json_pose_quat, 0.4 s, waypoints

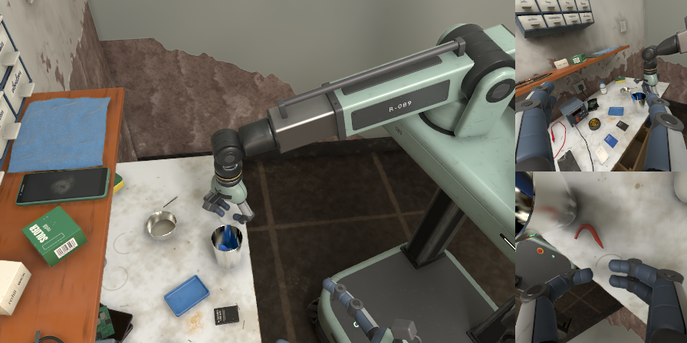R 541 -287 34, 1 0 -100, 52 -85 1, 20, tips 0 -19 130, 12 17 131, -12 18 130. L 572 106 313, 52 -85 -9, -83 -47 -30, 126, tips 0 75 145, 12 -74 147, -12 -74 147. Camera 748 283 902, -29 -59 -76, -90 43 1
{"right": {"position": [0.541, -0.287, 0.034], "rotation": [0.003, 0.962, 0.273, 0.004], "gripper": 0.020, "thumb": [0.000, -0.019, 0.130], "index": [0.012, 0.017, 0.131], "middle": [-0.012, 0.018, 0.130]}, "left": {"position": [0.572, 0.106, 0.313], "rotation": [0.237, 0.580, -0.455, 0.633], "gripper": 0.126, "thumb": [0.000, 0.075, 0.145], "index": [0.012, -0.074, 0.147], "middle": [-0.012, -0.074, 0.147]}}

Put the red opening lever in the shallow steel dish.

{"right": {"position": [0.569, -0.263, 0.035], "rotation": [0.038, 0.944, 0.319, 0.071], "index": [0.012, 0.018, 0.130]}}
